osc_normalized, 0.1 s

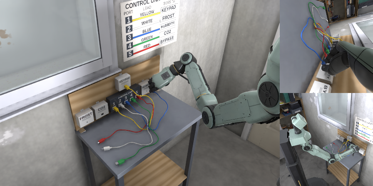R 745 106 94, 59 24 -77, -39 92 0, 0, tips 21 42 148, 21 70 151, 8 54 76, -13 52 67. Base. Camera -260 513 834, 78 -25 -58, -32 -95 -1

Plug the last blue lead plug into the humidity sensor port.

[0.012, 0.008, -0.040, 0.000, 0.000, 0.000, 1.00, 0.000, 0.000, 0.000, 0.000, 0.000, 0.000, 0.000, 0.000, 0.000, 0.000, 0.000, 0.000, 0.000, 0.000, 0.000]
